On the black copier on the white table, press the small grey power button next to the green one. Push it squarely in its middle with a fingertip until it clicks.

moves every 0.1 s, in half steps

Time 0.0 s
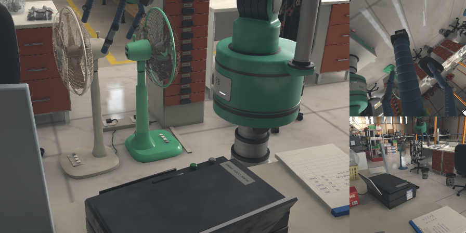C526 R458578523458588521425479438128e551451600

R500500500500500500460
R513504491497498499460
R535512476493494499460
R560522460488490500500
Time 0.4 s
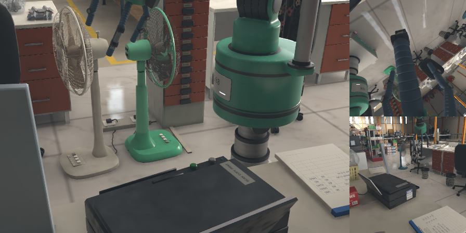C526 R462580520458589517426477436126e552450600

R578530448486486499500
R586536441484486495460
R588538440482486496460
R586540441482484496460
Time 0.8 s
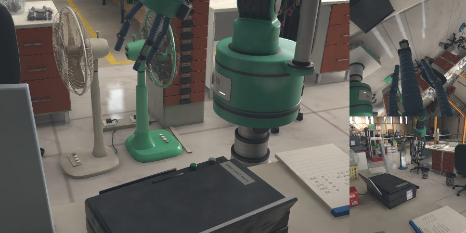C526 R480587507458591503433471432076e558450601

R586544441482484496460
R585544439481484495460
R586548441481484495460
R584552442482484496467
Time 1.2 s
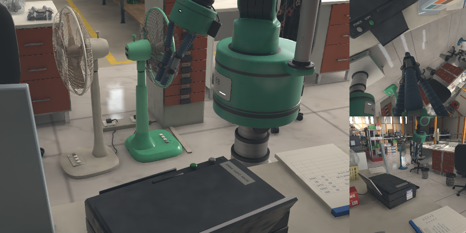C526 R499597495460591487440463429002e562451600

R581554444482484496500
R580560447481484495500
R578564448481484495500
R573572450482484496500
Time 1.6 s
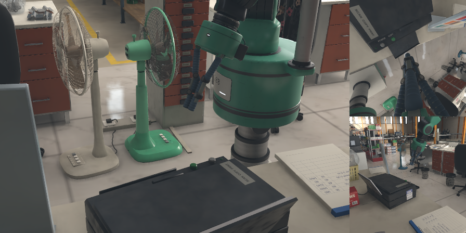C526 R515610484464589472447456428002e565455595

R566578454480484497500
R553582464482484496500
R540578473484486495500
R524568482486488496500
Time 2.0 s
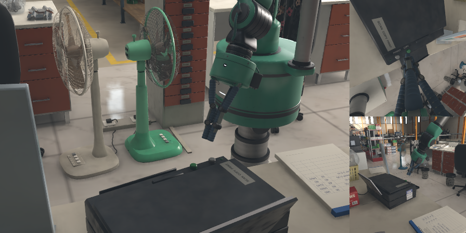C526 R526627477469586459453449428002e566466589

R512556493489492497500
R504536498493494499500
hold
hold
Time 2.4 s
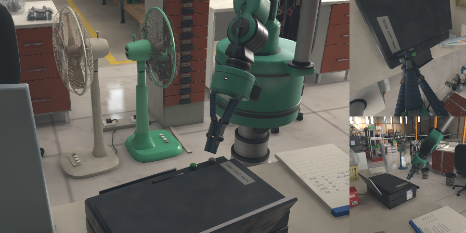C526 R527633476471584454456446428002e566474591

R500500500
hold
R499506503
R497516504
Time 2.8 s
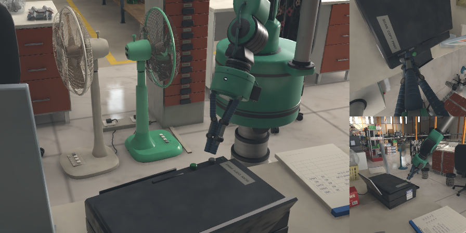C526 R527634476471584455456446428002e566475591

R497522504
R499520503
R501518502
R500516500
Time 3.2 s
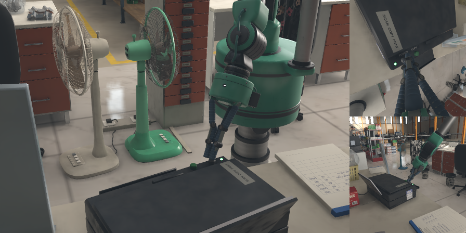C526 R526638477471584454456446428002e566478591

R500514500
hold
hold
R501482502
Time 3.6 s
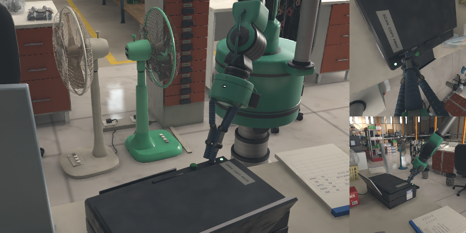C526 R526639477471584454456446428002e566479591

R503450505499500498540
R511420517500500500540
R519408531500502500540
R531408547502502499540
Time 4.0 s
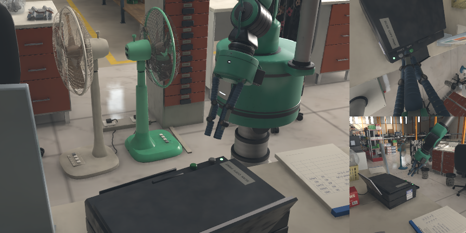C526 R529622481471584454455445429030e568467598

R536416558502500499540
R534438554502500499540
R529460544502500499540
R515482524502500499540
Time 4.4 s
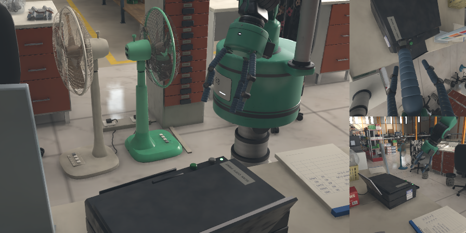C526 R535610491471584454455446429094e572456612

R507494508502500499534
hold
R500500500
hold
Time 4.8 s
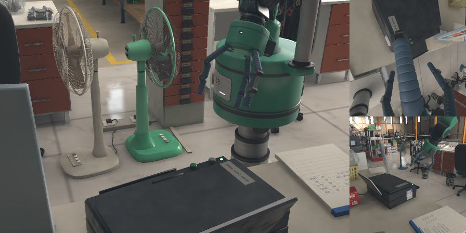C526 R536610492472584454455446429128e573455613

hold
hold
hold
hold
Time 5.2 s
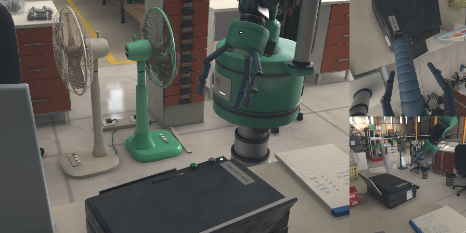C526 R536610492472584454455446429128e573455613

hold
hold
hold
hold
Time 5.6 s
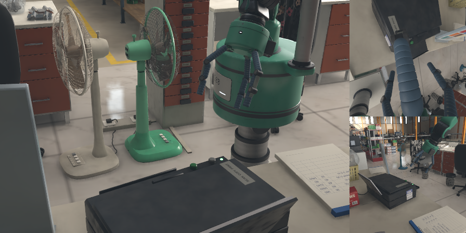C526 R536610492472584454455446429128e573455613

done
